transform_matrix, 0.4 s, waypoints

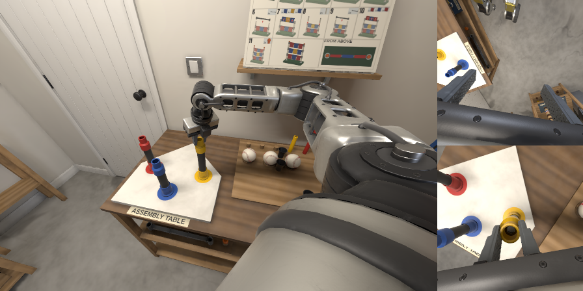R 480 -309 236, 30 -6 -95, -20 -98 0, 28. L 292 177 570, 0 0 -100, 0 100 0, 110. Base. Head -43 40. Camera 102 -58 586, 56 -52 -64, -68 -73 0
right matrix: 0.932 -0.203 0.301 0.480 -0.193 -0.979 -0.065 -0.309 0.308 0.002 -0.951 0.236; gripper: 0.028
left matrix: -1.000 -0.002 0.000 0.292 -0.002 1.000 -0.001 0.177 0.000 -0.001 -1.000 0.570; gripper: 0.110
base: 0.000 0.000 0.000
head: -0.751 0.699

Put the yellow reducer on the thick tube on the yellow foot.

right matrix: 0.932 -0.203 0.301 0.480 -0.193 -0.979 -0.065 -0.309 0.308 0.002 -0.951 0.226; gripper: 0.000
head: -0.749 0.699
